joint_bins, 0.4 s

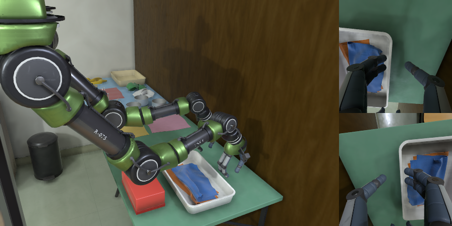R joints -12 32 71 -8 -64 -167, 714 -106 901, -1 1 -100, -100 0 1, 39, tips 0 -29 146, 12 27 147, -12 27 146. L joints -12 33 70 -8 -64 -167, 715 97 902, -2 -1 -100, 100 -1 -2, 39, tips 0 29 145, 12 -27 147, -12 -27 147. Torso joints 643. Base. Camera 125 -788 1523, 38 83 -40, 91 -40 3

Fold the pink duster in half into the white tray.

127 128 128 127 128 128 78 128 128 128 128 128 128 128 128 128 129 128 128 129 128 128 79 128 128 128 128 128 128 128 128 128 128 128 160 128
